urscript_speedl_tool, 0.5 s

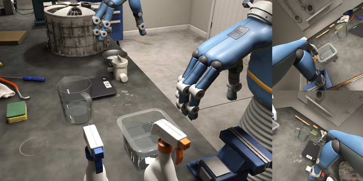R -54 327 1007, 0 100 0, -93 0 -37, 154, tips 26 -17 196, 37 167 199, 7 168 200, -22 168 194. L 199 359 566, -3 100 -1, 93 3 38, 133, tips 27 5 198, 37 -153 200, 7 -156 200, -22 -156 194. Camera 582, 1 51 86, 100 -1 0

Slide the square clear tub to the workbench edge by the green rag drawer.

speedl(in_tool([-0.002, 0.001, 0.001, 0.00, 0.00, 0.00]), a=5) # right
rq_move(0) # right
set_thumb([0.000, 0.000, 0.000]) # right
set_index([0.000, 0.000, 0.000]) # right
set_middle([0.000, 0.000, 0.000]) # right
set_ring([0.000, 0.000, 0.000]) # right
speedl(in_tool([0.112, -0.094, 0.091, 0.28, 0.00, -0.04]), a=5) # left
rq_move(107) # left
set_thumb([0.000, -0.033, 0.000]) # left
set_index([0.000, 0.041, 0.001]) # left
set_middle([0.000, 0.042, 0.000]) # left
set_ring([0.000, 0.042, 0.000]) # left
